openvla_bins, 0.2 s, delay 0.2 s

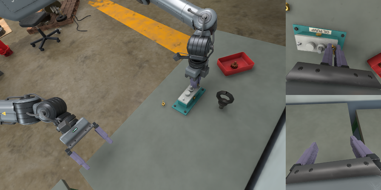R -150 195 530, 70 71 9, -60 64 -48, 94. L 238 -53 717, 20 58 79, 68 -66 32, 12. Base. Camera 1456, -20 -58 -79

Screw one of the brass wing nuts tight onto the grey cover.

128 128 128 128 128 128 255 128 128 128 144 175 192 0 128 128 128
